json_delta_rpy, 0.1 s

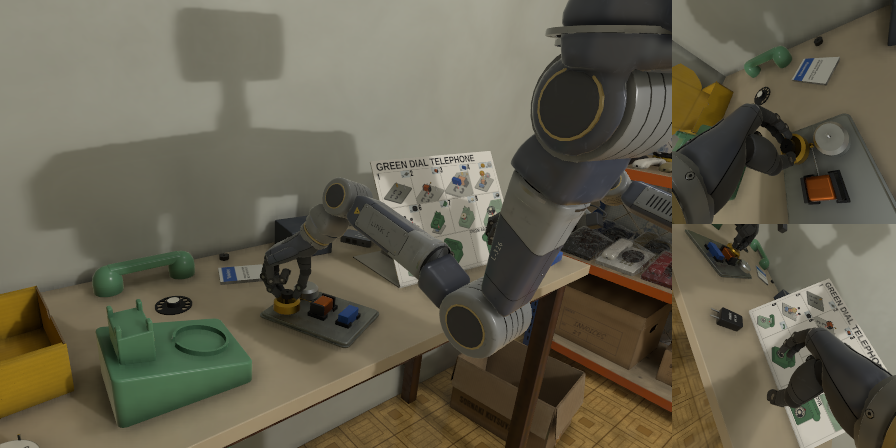R 401 -221 113, 36 -1 -93, 74 61 28, 63, tips 14 7 125, 24 85 125, 6 86 126, -9 40 66, -21 39 59. L 566 259 54, 0 0 -100, -80 -61 0, 20, tips 15 -29 124, 24 -64 125, 7 -64 125, -10 -40 66, -21 -39 59. Base. Camera -120 680 489, 74 -58 -34, -60 -80 5

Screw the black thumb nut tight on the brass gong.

{"left": {"position": {"x": -0.5, "y": 0.3, "z": -0.2}, "rotation": {"roll": 0.0, "pitch": 0.0, "yaw": -9.4}, "grip": 0.04, "thumb": {"thumb_x": 0.0, "thumb_y": -4.3, "thumb_z": -0.9}, "index": {"index_x": 0.0, "index_y": 1.9, "index_z": -1.0}, "middle": {"middle_x": -1.0, "middle_y": 2.2, "middle_z": -0.8}, "ring": {"ring_x": 0.0, "ring_y": 0.0, "ring_z": -1.9}, "little": {"little_x": -0.6, "little_y": -0.8, "little_z": -2.6}}}
